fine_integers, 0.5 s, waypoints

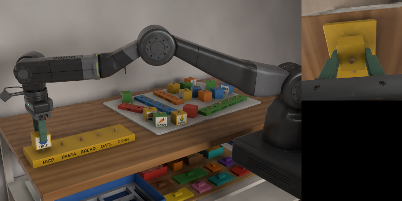R 494 643 80, 0 -1 -100, 100 0 0, 43. Base. Camera -518 902 541, 79 -52 -33, -55 -83 1
49359,64290,8029,22157,22151,-115,4314,0,0,0

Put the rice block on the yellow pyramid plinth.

49347,64276,6482,22153,22152,-120,3328,1,-22,0
